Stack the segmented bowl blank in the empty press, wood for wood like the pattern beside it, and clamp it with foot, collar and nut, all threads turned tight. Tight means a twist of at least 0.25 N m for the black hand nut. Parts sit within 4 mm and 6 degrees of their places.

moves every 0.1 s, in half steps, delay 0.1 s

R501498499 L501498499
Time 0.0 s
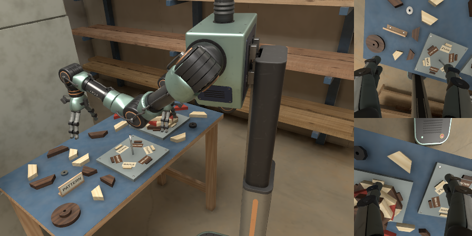C530 R480686562500600500465500406126t500425646i512574647m488574647e553643535 L394646496500600500535500594126t500575645i512426647m488426647e461613462

R504488507
R509474522
R516458539
R522444555
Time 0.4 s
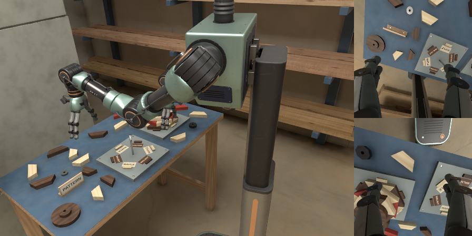C530 R481681566500600500465500406126t500425646i512574647m488574647e555643543 L394646496500600500535500594126t500575645i512426647m488426647e461613462

R523448552
R518462538
R510480520 L503498497
hold
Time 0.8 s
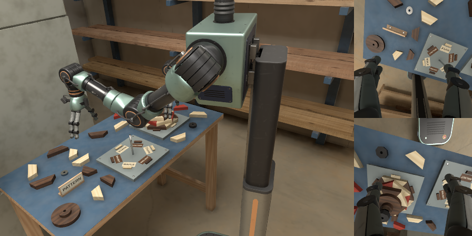C530 R485673576500600500465500406126t500425646i512574647m488574647e559639559 L394646497500600500535500594126t500575645i512426647m488426647e461613462

R500496497
hold
hold
hold
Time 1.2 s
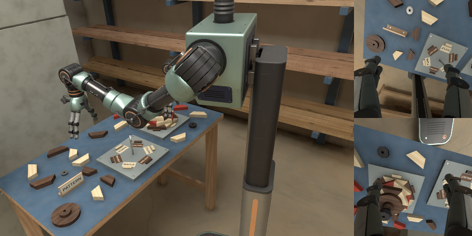C530 R485672575500600500465500406126t500425646i512574647m488574647e559639559 L394646496500600500535500594126t500575645i512426647m488426647e461613462

hold
R504498499
hold
hold
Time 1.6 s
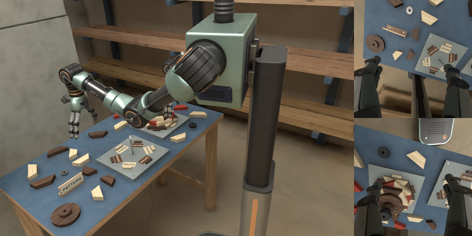C530 R485672576500600500465500406126t500425646i512574647m488574647e559639560 L394646496500600500535500594126t500575645i512426647m488426647e461613462

hold
B502500497
B507501488
B514502476
B522504464
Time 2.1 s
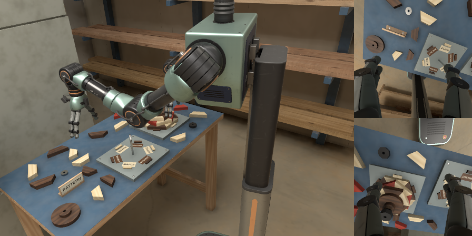C530 R486672577500600500463500407126t500425646i512574647m488574647e559639560 L393645500500600500537500593126t500575645i512426647m488426647e458613466

B528504454
B533505446
B538505438
B542505430
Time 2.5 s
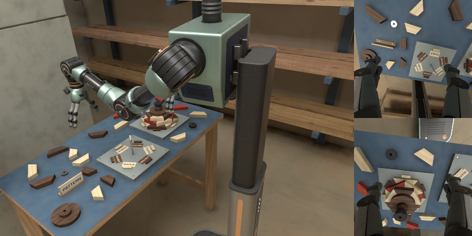C530 R489673588500600500450500413126t500425646i512574647m488574647e559639560 L385646526500600500550500586126t500575645i512426647m488426647e444613484

B545504426
B545505426
B545505425
B546505424
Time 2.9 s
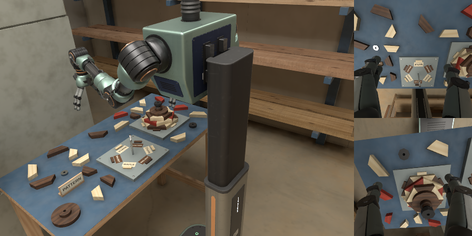C530 R498673604500600500432500427126t500425646i512574647m488574647e560639561 L383646567500600500568500573126t500575645i512426647m488426647e430613513

B544505427
B540505432
B537504438
B532504447
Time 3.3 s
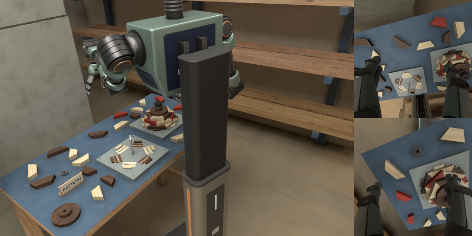C530 R509673617500600499417500444126t500425646i512574647m488574647e561639561 L389646605500600499583500556126t500575645i512426647m488426647e424613542

B525503458
B520503467
R502496493 B513502479
B505501490
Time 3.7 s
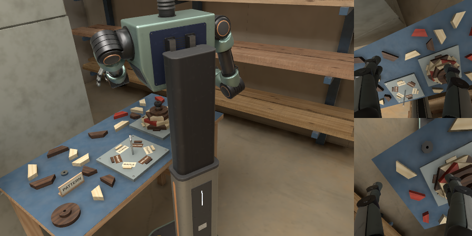C530 R517673623500600499411500454126t500425646i512574647m488574647e561639561 L396646626500600499589500546126t500575645i512426647m488426647e423613556

hold
hold
hold
hold
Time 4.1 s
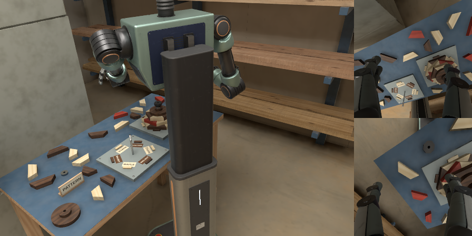C530 R518672623500600500411500455126t500425646i512574647m488574647e561639561 L397645627500600500589500545126t500575645i512426647m488426647e423613557

hold
L492506494500502500500t500493500i500507500m500507500
L484512479500506500500t500488500i500512500m500512500
L471524464500510500500t500489500i500512500m500512500
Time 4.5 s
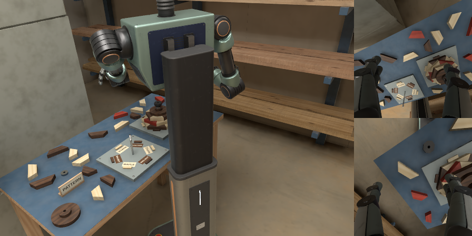C530 R518673624500600499411500455126t500425646i512574647m488574647e561639561 L396647627500600500590500544124t500571646i512430647m488430647e422615555

L457534452501516499500t500491500i500511500m500511500
L447542443501522499500t500493500i500511500m500511500
L438548437500528500500t500494500i500511500m500511500
L437550436500532500500t500494500i500511500m500511500
